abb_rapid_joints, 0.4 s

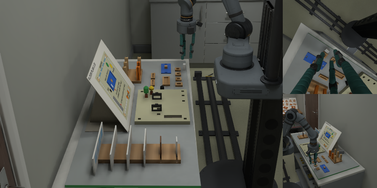R joints 98 -66 17 125 -10 44 -122, 285 -301 104, 0 1 -100, -98 19 0, 38. Torso joints 701. Base. Camera 334 1670 958, 9 -87 -48, -100 -8 -4
MoveAbsJ [97.6,-66.5,17.0,125.4,-10.5,44.1,-122.5], vmax, fine, tool0;
g_MoveTo 38.2;
Set_torso [700.7];
Set_base [0.0,0.0,0.0];

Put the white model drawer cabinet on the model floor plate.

MoveAbsJ [96.4,-63.4,20.9,127.9,-9.3,36.8,-126.0], vmax, fine, tool0;
Set_torso [701.7];
Set_base [-0.1,-0.2,0.0];
